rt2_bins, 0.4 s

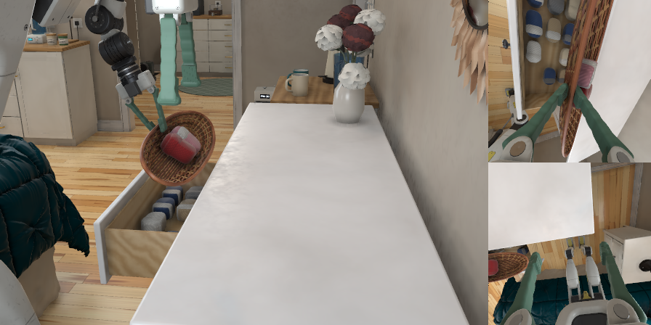R 431 39 1169, 0 0 -100, 0 -100 0, 124. L 209 607 933, 42 0 -91, 91 1 42, 8. Camera 641 -743 1331, -13 93 -34, 99 13 -1

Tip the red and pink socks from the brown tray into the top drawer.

0 128 128 128 128 128 128 0 92 153 76 127 179 137 255
